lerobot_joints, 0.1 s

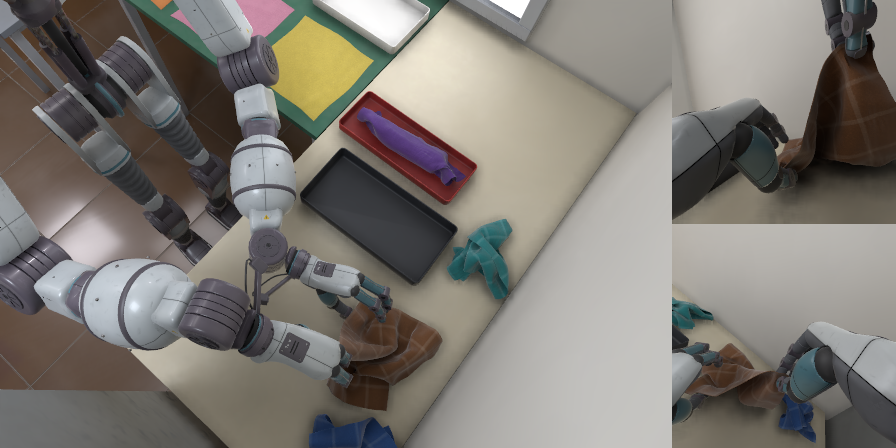R joints 30 20 -21 104 17 -66 13, 743 -130 188, 26 7 -96, 94 23 27, 0, tips 22 51 151, 30 70 154, 6 67 152. L joints 25 9 -48 83 -62 -62 110, 737 1 46, 75 -1 -66, -58 -50 -64, 50, tips 21 -23 153, 30 -93 155, 6 -93 154. Torso joints 569. Base. Camera 784 -165 1047, -21 27 -94, 78 63 0
{"right_j1.pos": 29.7, "right_j2.pos": 19.7, "right_j3.pos": -20.7, "right_j4.pos": 104.0, "right_j5.pos": 17.5, "right_j6.pos": -65.9, "right_j7.pos": 13.0, "right_grip.pos": 0, "right_thumb_x.pos": 21.8, "right_thumb_y.pos": 51.2, "right_thumb_z.pos": 150.9, "right_index_x.pos": 29.7, "right_index_y.pos": 69.6, "right_index_z.pos": 153.9, "right_middle_x.pos": 5.5, "right_middle_y.pos": 66.8, "right_middle_z.pos": 152.4, "left_j1.pos": 24.9, "left_j2.pos": 9.4, "left_j3.pos": -47.6, "left_j4.pos": 82.6, "left_j5.pos": -61.7, "left_j6.pos": -62.0, "left_j7.pos": 109.8, "left_grip.pos": 42, "left_thumb_x.pos": 21.4, "left_thumb_y.pos": -23.1, "left_thumb_z.pos": 152.9, "left_index_x.pos": 30.3, "left_index_y.pos": -92.7, "left_index_z.pos": 154.7, "left_middle_x.pos": 5.5, "left_middle_y.pos": -93.3, "left_middle_z.pos": 154.5, "t1.pos": 569.1, "forward.pos": 0.0, "left.pos": 0.0, "turn_left.pos": 0.0}

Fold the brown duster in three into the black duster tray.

{"right_j1.pos": 29.7, "right_j2.pos": 19.7, "right_j3.pos": -20.7, "right_j4.pos": 104.0, "right_j5.pos": 17.5, "right_j6.pos": -65.9, "right_j7.pos": 13.0, "right_grip.pos": 0, "right_thumb_x.pos": 23.1, "right_thumb_y.pos": 62.6, "right_thumb_z.pos": 146.8, "right_index_x.pos": 28.9, "right_index_y.pos": 58.8, "right_index_z.pos": 149.8, "right_middle_x.pos": 5.8, "right_middle_y.pos": 64.7, "right_middle_z.pos": 151.3, "left_j1.pos": 24.8, "left_j2.pos": 10.2, "left_j3.pos": -47.1, "left_j4.pos": 82.9, "left_j5.pos": -61.3, "left_j6.pos": -61.4, "left_j7.pos": 109.8, "left_grip.pos": 42, "left_thumb_x.pos": 21.6, "left_thumb_y.pos": -23.2, "left_thumb_z.pos": 153.0, "left_index_x.pos": 30.3, "left_index_y.pos": -92.3, "left_index_z.pos": 154.7, "left_middle_x.pos": 5.5, "left_middle_y.pos": -92.9, "left_middle_z.pos": 154.4, "t1.pos": 569.1, "forward.pos": 0.0, "left.pos": 0.1, "turn_left.pos": 0.0}
